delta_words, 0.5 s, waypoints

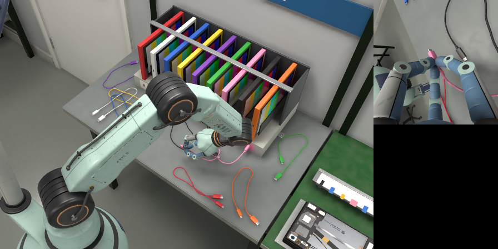R -2 1126 771, -66 72 24, 68 70 -21, 3, tips 0 -10 146, 9 3 146, -8 3 147. Base. Camera 1205, -1 79 62, 100 1 0

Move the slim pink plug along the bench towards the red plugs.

R right 15 up 18 away 16 tipaway 1 cw 21 close 3t500504498i492498496m508497496
